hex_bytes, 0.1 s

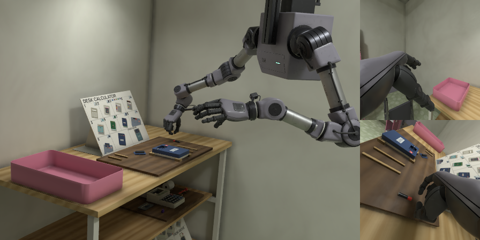R 1 602 2362, 0 100 -1, -63 -1 -78, 8, tips 15 30 108, 22 63 110, 5 43 74, -11 40 66, -27 37 60. L 114 308 1469, -73 59 34, 66 52 54, 96, tips 15 12 123, 26 -105 124, 5 -106 125, -16 -106 122, -40 -102 103. Base. Camera 1433, 1 21 98, 100 -7 0

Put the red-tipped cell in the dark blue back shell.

8027FD809800800800E98800800800800800800800800800800800800800800800800800800800800800000800800800800800800800800800800800800800800800800800800
